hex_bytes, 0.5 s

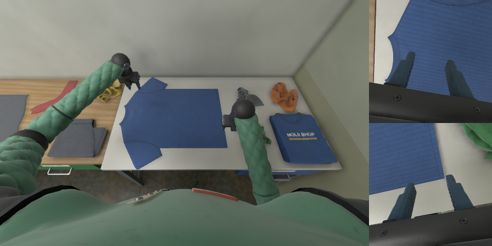R 234 681 389, 0 99 17, 100 0 -1, 50. L -312 672 675, 1 98 18, 100 0 -1, 50. Base. Head 1 58. Camera 1675, 0 85 53, 100 0 0

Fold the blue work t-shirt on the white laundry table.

8F77F38278008008008CA87883281D8008008008C5800800800800800
